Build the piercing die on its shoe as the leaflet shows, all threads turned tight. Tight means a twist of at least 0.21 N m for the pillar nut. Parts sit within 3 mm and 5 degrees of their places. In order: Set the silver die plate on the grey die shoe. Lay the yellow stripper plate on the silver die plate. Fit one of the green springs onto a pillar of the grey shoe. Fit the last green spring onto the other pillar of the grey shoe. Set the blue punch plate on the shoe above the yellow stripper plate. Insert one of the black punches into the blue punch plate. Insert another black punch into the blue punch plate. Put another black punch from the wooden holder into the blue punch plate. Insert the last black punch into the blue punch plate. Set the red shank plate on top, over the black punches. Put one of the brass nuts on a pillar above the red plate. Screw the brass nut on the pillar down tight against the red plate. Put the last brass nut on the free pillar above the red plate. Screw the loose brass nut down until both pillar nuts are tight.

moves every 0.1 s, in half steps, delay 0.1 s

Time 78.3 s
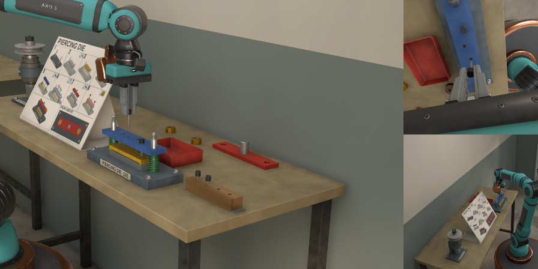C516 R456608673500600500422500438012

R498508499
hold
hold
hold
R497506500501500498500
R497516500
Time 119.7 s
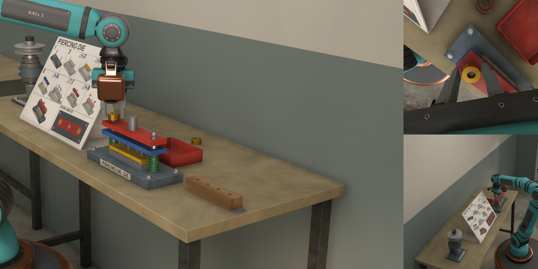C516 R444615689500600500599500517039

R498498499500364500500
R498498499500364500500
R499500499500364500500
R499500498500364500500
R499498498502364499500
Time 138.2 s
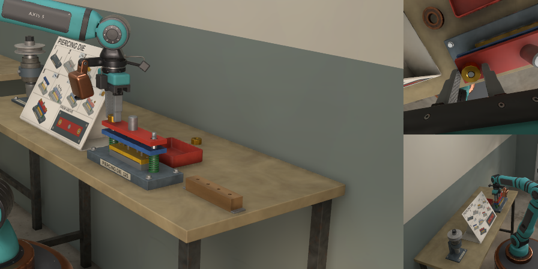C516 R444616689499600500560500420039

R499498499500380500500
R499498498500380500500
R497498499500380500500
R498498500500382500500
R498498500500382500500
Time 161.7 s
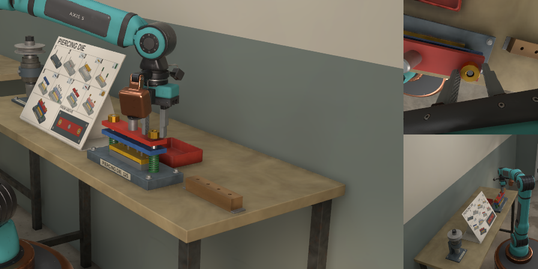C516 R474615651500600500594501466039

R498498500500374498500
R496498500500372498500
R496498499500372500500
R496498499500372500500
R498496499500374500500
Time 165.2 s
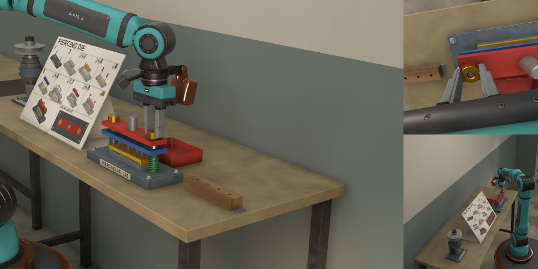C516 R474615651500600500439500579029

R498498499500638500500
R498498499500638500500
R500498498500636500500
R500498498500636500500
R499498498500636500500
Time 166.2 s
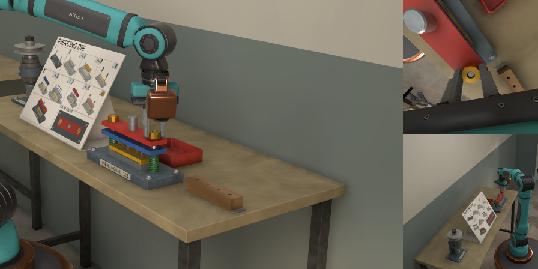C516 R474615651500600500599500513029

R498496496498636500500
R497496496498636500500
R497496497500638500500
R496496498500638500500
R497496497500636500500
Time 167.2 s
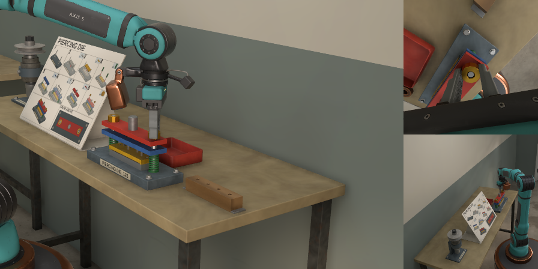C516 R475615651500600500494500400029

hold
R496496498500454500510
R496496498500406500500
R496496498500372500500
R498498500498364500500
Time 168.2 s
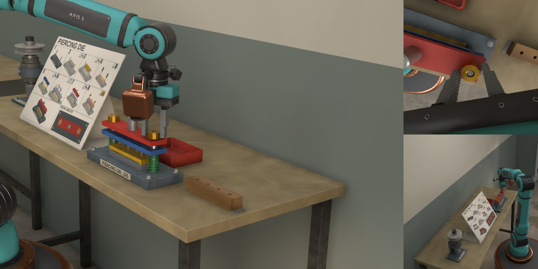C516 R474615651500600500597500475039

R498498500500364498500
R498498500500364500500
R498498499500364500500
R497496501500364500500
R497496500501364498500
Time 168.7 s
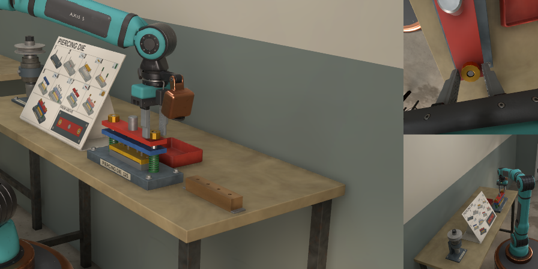C516 R475615651500600500570500571039

R497496500502364499500
R497498499500364500500
R498498499500364500500
R496498500500364500500
R496498499500364498500
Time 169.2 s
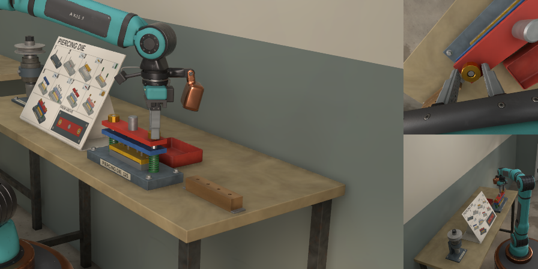C516 R474615651500600500474500596039

R497498501501364498500
R498498499500364500500
R499498499501364501500
R497498499501364502500
R498498501500364500500
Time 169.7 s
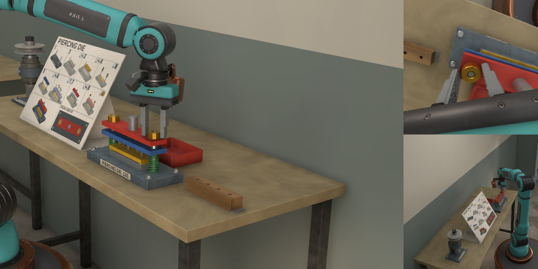C516 R474615651500600500403500525039

R498496500500364500500
R498496500500364500500
R498498499500364500500
R497498501500372500500
R497498500500410500500
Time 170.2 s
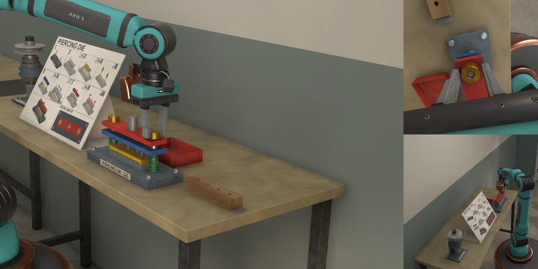C516 R474615651500600500429500429039

R497498500500462500461
R497498499500534500500
R497498499500590500500
R497498499500626500500
R497498500500636500500
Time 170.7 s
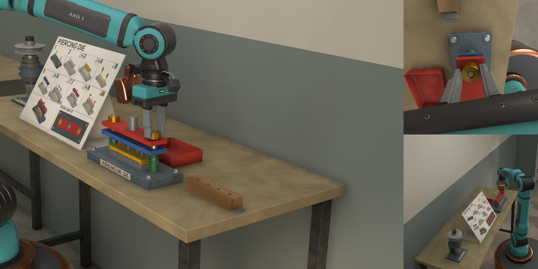C516 R474615651500600500427500432031

R497498500500636500500
R498498499500636500500
R498498500500636500500
R498498500500636500500
R498498498500636500500
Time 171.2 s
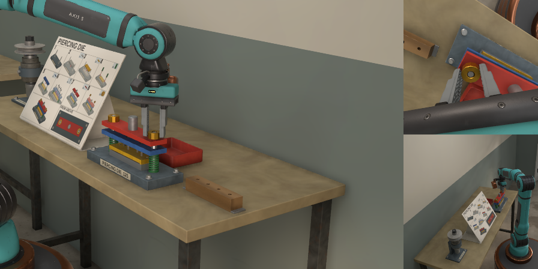C516 R474615651500600500404500529031

R497498499500636500500
R497498500500638500500
R499498499500638500500
R498498499500636500500
R498498499500636500500
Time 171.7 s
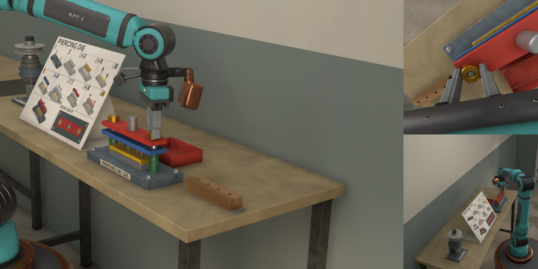C516 R474615651500600500478500598031

R498498498500636500500
R498498498500636500500
R499498498500636500500
R499498498500636500500
R499498498500636500500
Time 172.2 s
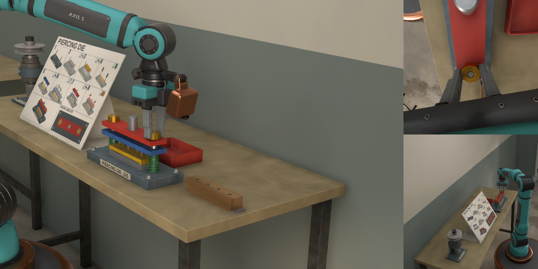C516 R474616651500600500573500568031

R498498499498636499500
R499498497498636499500
R499498498498638500500
R498498498500638500500
R497498496500636500500
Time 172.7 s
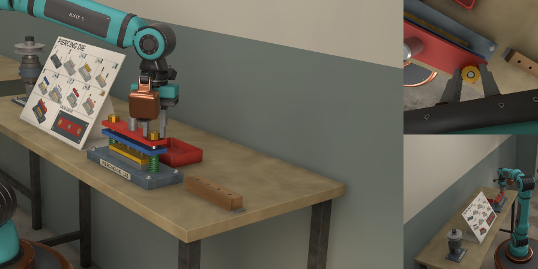C516 R474616651500600500596500471031

R497498497500636500500
R496498498500636500500
R497498497500636500500
R497498498500628500500
R496498499500590500500
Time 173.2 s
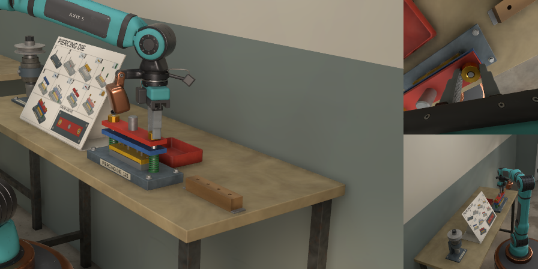C516 R475616651500600500523500403031

R496498497500546502500
hold
hold
hold
R496498498500456500510
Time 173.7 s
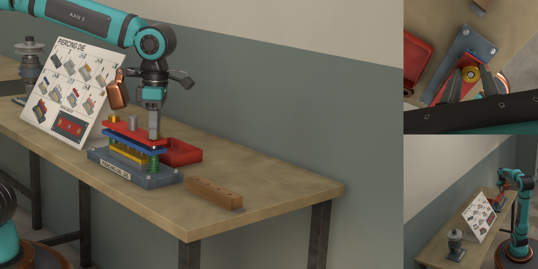C516 R474616651500600500493500400031

R496498498500412500508
R498496500500380500500
R498496500500372500500
R497498501500372500500
R497498501500372500500
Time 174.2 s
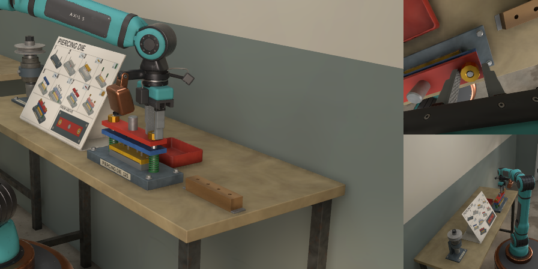C516 R474616651500600500559500420039

R497498500500372500500
R497498500500372500500
R497498499500374500500
R498498500500374498500
R498496500500374498500
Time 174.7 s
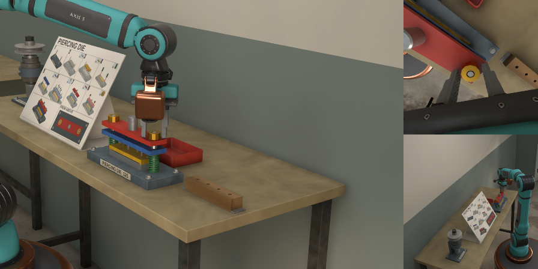C516 R474616651499600500600501504039

R496496499500372498500
R496498499500372500500
R497498501500380500500
R497498500500416500500
R497496500502462499461
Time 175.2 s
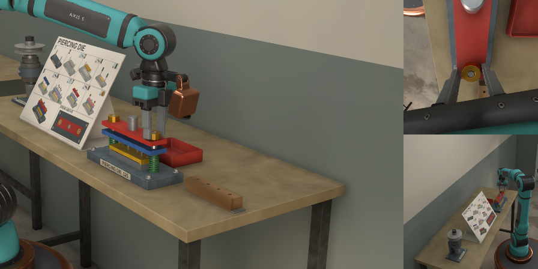C516 R474616651500600499554501584039

R497498499502510499500
R497498499500536500500
R497498499500534500500
R497498499500520500500
hold
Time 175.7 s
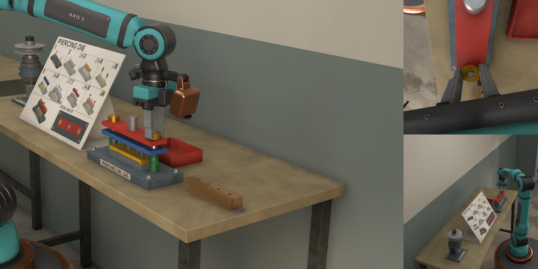C516 R474616651500600500559500581029

hold
hold
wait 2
R497498500500536500500
R497498500500570500500
R499498498500594500500
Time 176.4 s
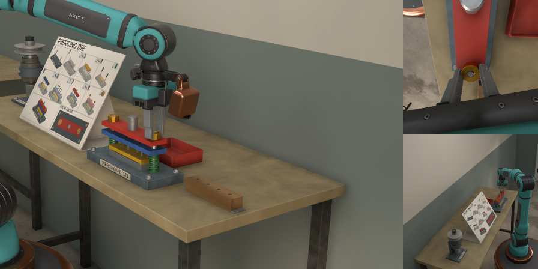C516 R474616651500600500564500577029

R497498497500598500500
R497498498500598500500
R496498498500600500500
R498498499500600500500
R498498500500600500500
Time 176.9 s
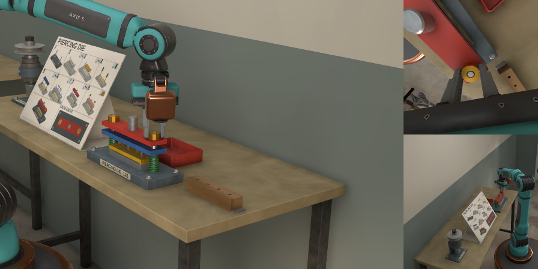C516 R474616651500600500599500514029

R498498498500600500500
R498498498500600500500
R497498499500600500500
R497498499500600500500
R497498500500600500500
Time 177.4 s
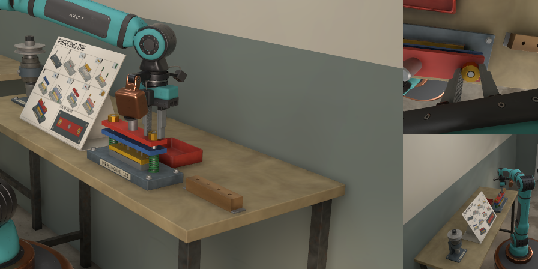C516 R474616651500600500581500441029

R499498499500600500500
R498498499500600500500
R498498499500594500500
R498498499500566500500
R498498498500536500500
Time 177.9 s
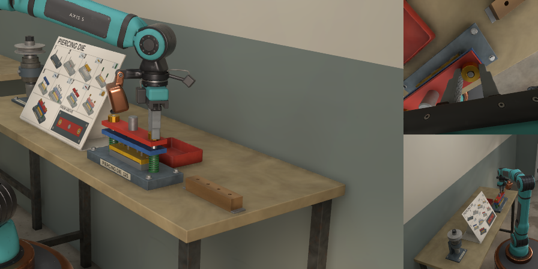C516 R474616651500600500519500402029

hold
hold
hold
R498498498500462500510
R498498498500420500500
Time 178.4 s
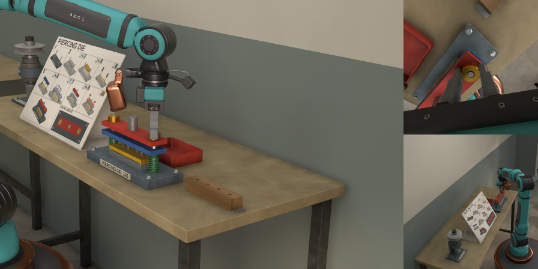C516 R474616651500600500505500400029

R498498500500388500500
R498498501499382498500
R497498501499380497500
R496498499498388499500
R497496500500422500500
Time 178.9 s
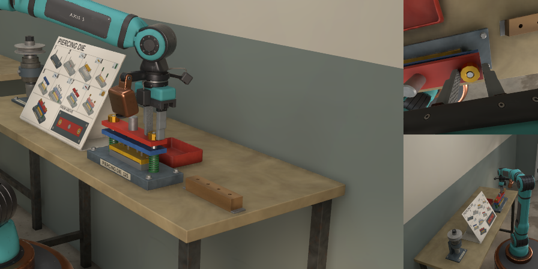C516 R474616651500600500571500430040

R497496499500460500500
hold
hold
hold
R498498501500502500492
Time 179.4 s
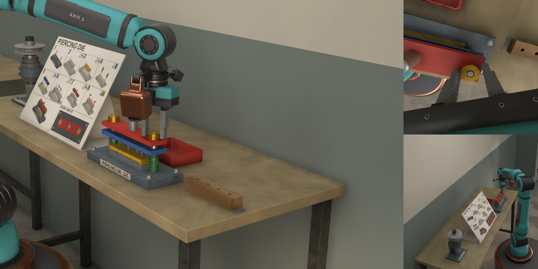C516 R474616651500600500591500459040

hold
R498498501500500500492
hold
R497498499500500500492
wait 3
R498498501500534500500
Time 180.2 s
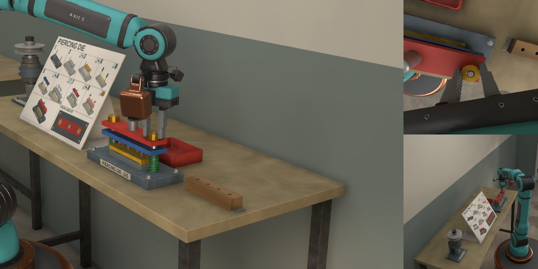C516 R474616651500600500591500459031

R498498501500568500500
R498498501500592500500
R497498499500598500500
R499498499500598500500
R498498499500600500500
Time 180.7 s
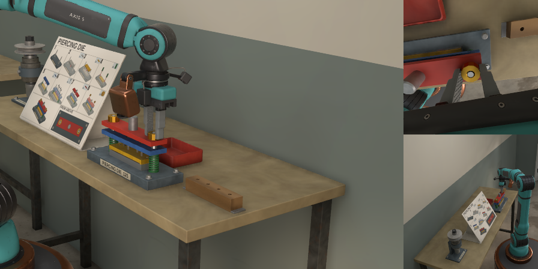C516 R474616651499600500563500423031

R498498499500600500500
R498498499500594500500
R498498500500566500500
R498498498500534500500
hold
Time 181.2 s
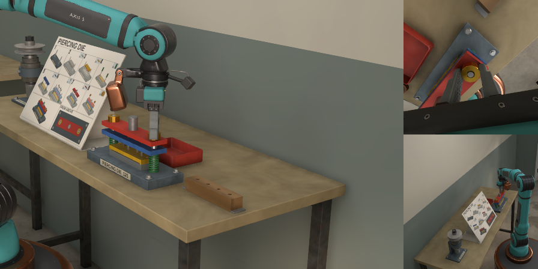C516 R474616651499600500498500400031

R498498498500502498492
hold
hold
hold
R498496498500454500511
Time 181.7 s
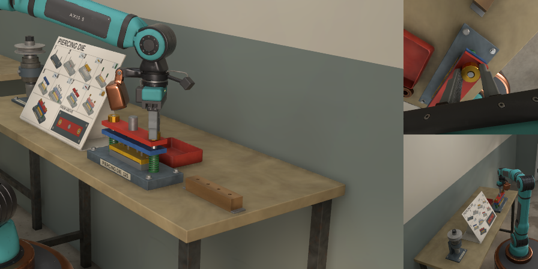C516 R474616651500600500493500400031

R498494498500408500500
R498492500500372500500
R498492502500372500500
R497494501498410499500
R497496501498454499500
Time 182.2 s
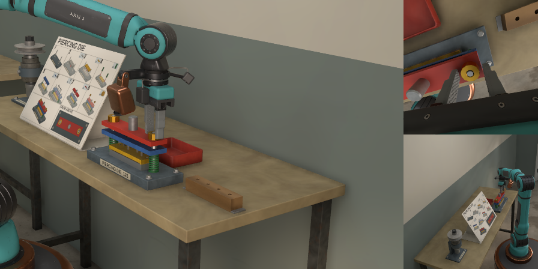C516 R474615651499600500561501421042

hold
hold
hold
R496474499500496500500
R496450501500488500500
R489428509501476499500
